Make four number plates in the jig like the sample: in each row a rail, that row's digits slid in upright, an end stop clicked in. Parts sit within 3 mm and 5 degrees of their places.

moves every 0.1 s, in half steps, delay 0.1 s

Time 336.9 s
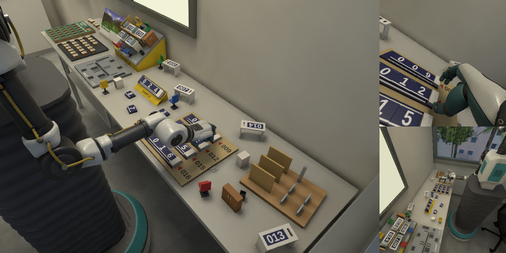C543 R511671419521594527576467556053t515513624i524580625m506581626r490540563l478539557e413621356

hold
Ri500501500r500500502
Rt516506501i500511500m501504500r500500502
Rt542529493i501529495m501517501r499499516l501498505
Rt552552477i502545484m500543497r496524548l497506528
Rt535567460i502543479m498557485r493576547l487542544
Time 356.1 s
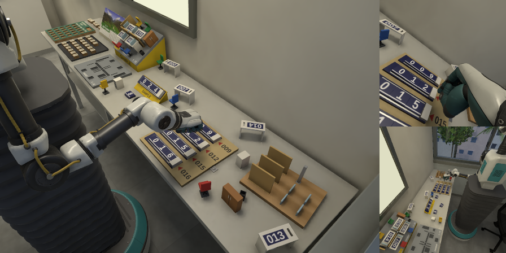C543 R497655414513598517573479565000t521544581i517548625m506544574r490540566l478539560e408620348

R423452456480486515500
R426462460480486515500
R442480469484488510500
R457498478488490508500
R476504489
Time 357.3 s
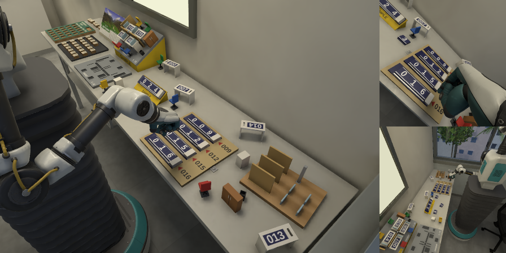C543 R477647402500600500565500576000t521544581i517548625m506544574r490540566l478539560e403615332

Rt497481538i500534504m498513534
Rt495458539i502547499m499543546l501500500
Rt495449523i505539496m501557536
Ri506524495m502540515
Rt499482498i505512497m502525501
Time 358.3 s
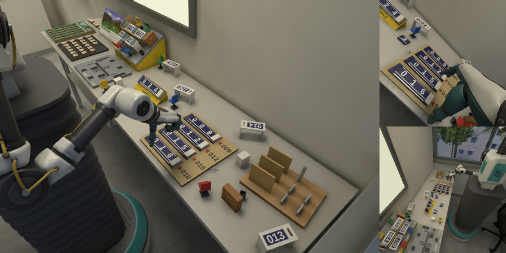C543 R477647402500600500565500576096t515488623i524606624m507607625r490540566l478539560e403615332

hold
hold
hold
hold
hold
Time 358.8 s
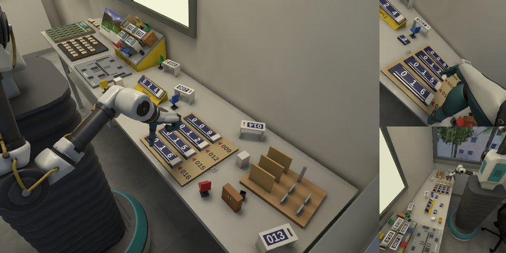C543 R477647402500600500565500576096t515488623i524606624m507607625r490540566l478539560e403615332

done
